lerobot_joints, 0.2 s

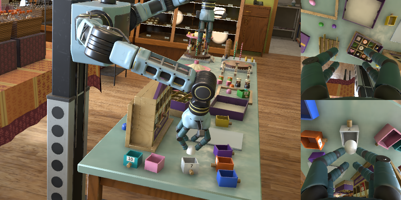R joints 94 64 -110 74 -64 78 -15, 488 -385 90, -11 32 -94, -95 -32 -1, 20, tips 19 -18 131, 19 18 131, -19 12 129, -19 -12 129. L joints 121 64 -97 108 -71 105 -34, 423 279 316, 0 0 -100, 19 -98 0, 54, tips 19 35 131, 19 -35 131, -19 -35 131, -19 35 131. Torso joints 740. Base. Camera 593 -1481 582, -21 93 -32, 97 25 9
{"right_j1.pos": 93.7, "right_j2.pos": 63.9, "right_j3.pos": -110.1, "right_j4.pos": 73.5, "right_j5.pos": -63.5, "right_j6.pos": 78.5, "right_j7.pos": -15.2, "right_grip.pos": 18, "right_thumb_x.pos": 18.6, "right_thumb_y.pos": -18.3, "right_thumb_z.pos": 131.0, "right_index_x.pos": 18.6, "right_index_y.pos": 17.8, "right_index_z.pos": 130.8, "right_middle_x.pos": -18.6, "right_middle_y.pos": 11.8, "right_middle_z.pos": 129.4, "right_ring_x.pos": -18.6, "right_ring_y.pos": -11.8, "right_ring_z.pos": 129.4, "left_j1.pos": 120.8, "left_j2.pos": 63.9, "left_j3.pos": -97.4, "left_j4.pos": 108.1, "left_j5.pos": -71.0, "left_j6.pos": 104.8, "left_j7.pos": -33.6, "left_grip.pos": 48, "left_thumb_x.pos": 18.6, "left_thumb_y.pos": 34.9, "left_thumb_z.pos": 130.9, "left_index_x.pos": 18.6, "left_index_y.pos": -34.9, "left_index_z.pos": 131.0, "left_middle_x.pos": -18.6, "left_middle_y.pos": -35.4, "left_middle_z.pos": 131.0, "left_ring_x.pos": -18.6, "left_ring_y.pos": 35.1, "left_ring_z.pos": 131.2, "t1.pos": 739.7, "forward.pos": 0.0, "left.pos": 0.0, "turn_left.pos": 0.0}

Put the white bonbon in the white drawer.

{"right_j1.pos": 93.6, "right_j2.pos": 64.0, "right_j3.pos": -110.1, "right_j4.pos": 73.6, "right_j5.pos": -63.6, "right_j6.pos": 78.3, "right_j7.pos": -15.2, "right_grip.pos": 5, "right_thumb_x.pos": 18.6, "right_thumb_y.pos": -14.4, "right_thumb_z.pos": 130.0, "right_index_x.pos": 18.6, "right_index_y.pos": 11.7, "right_index_z.pos": 129.0, "right_middle_x.pos": -18.6, "right_middle_y.pos": 12.0, "right_middle_z.pos": 129.5, "right_ring_x.pos": -18.6, "right_ring_y.pos": -12.1, "right_ring_z.pos": 129.5, "left_j1.pos": 120.8, "left_j2.pos": 63.9, "left_j3.pos": -97.4, "left_j4.pos": 108.1, "left_j5.pos": -70.9, "left_j6.pos": 104.8, "left_j7.pos": -33.5, "left_grip.pos": 48, "left_thumb_x.pos": 18.6, "left_thumb_y.pos": 35.1, "left_thumb_z.pos": 131.0, "left_index_x.pos": 18.6, "left_index_y.pos": -35.1, "left_index_z.pos": 131.0, "left_middle_x.pos": -18.6, "left_middle_y.pos": -34.8, "left_middle_z.pos": 131.2, "left_ring_x.pos": -18.6, "left_ring_y.pos": 35.1, "left_ring_z.pos": 131.3, "t1.pos": 739.7, "forward.pos": 0.0, "left.pos": 0.2, "turn_left.pos": 0.0}
